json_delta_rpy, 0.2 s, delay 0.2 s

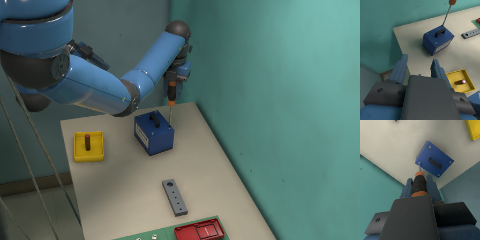R 500 183 243, 0 0 -100, -81 58 0, 30. L 313 403 211, 74 -37 -56, -51 -86 -10, 55. Base. Camera 65 -897 1076, 31 71 -63, 94 -34 9

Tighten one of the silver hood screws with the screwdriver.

{"right": {"position": {"x": -0.6, "y": -0.1, "z": 0.0}, "rotation": {"roll": 0.0, "pitch": 0.0, "yaw": 23.3}, "grip": 0.00}}
